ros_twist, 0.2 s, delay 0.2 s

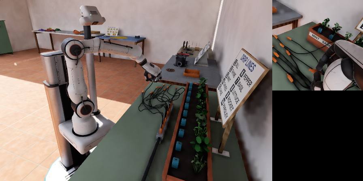R 202 537 945, -15 22 -96, 82 57 0, 0, tips 25 54 154, 26 79 156, 9 64 89, -15 61 80, -31 59 72. Base. Camera 882 -432 1420, -60 68 -43, 74 67 3

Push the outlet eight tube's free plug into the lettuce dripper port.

twist: {linear: {x: 0.180, y: -0.129, z: 0.073}, angular: {x: -0.30, y: -0.25, z: 0.04}}
gripper: {position: 0.000}
thumb: {thumb_x: 0.000, thumb_y: 0.000, thumb_z: 0.000}
index: {index_x: 0.000, index_y: 0.000, index_z: 0.000}
middle: {middle_x: 0.000, middle_y: 0.000, middle_z: 0.000}
ring: {ring_x: 0.000, ring_y: 0.000, ring_z: 0.000}
little: {little_x: 0.000, little_y: 0.000, little_z: 0.000}
cmd_vel: {linear: {x: 0.000, y: 0.000}, angular: {z: 0.00}}
